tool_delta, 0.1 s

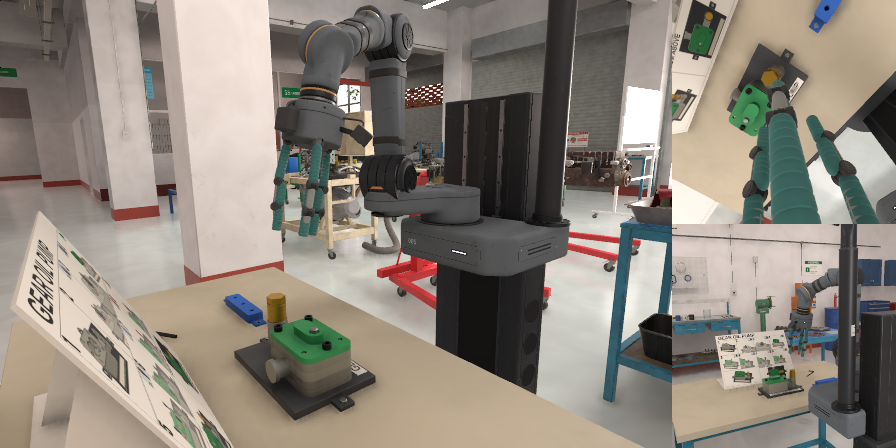R -67 129 659, -18 97 -16, -34 9 93, 58. Base. Camera 1139, -1 19 98, 100 3 0

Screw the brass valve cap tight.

R491502484503506500532 B500500500
